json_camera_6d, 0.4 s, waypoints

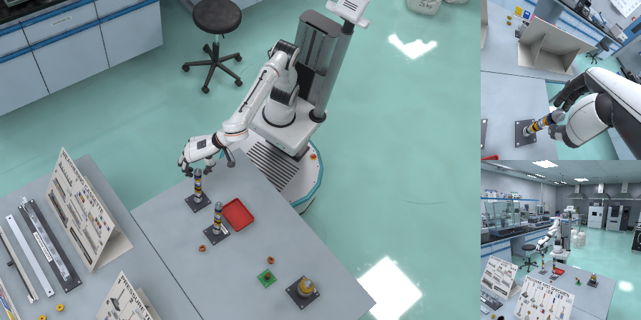R -167 45 1804, -7 53 85, -100 -1 -8, 39, tips 21 36 177, 34 96 178, 9 96 177, -14 58 85, -31 57 77. Base. Camera 1805, 8 -54 -84
{"arm": {"position": [-0.167, 0.045, 1.804], "rotation": [0.033, 0.849, -0.527, -0.997, -0.009, -0.077], "gripper": 0.039, "thumb": [0.021, 0.036, 0.177], "index": [0.034, 0.096, 0.178], "middle": [0.009, 0.096, 0.177], "ring": [-0.014, 0.058, 0.085], "little": [-0.031, 0.057, 0.077]}, "base": [0.000, 0.000, 0.000]}

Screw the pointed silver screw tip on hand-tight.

{"arm": {"position": [-0.167, 0.045, 1.802], "rotation": [0.596, 0.697, -0.398, -0.799, 0.470, -0.374], "gripper": 0.040, "thumb": [0.021, 0.035, 0.177], "index": [0.034, 0.097, 0.178], "middle": [0.009, 0.097, 0.177], "ring": [-0.014, 0.056, 0.091], "little": [-0.030, 0.054, 0.082]}, "base": [0.000, 0.000, 0.000]}
